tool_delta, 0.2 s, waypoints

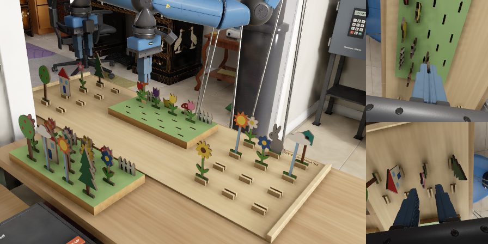R -312 369 1202, 1 100 0, 62 0 78, 30. L -94 384 1041, 0 100 0, -62 0 -78, 3. Base. Camera 516, 2 45 89, 100 -5 0

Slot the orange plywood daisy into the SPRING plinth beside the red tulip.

R510498506500501500500 L482497509500499500497 B500500500
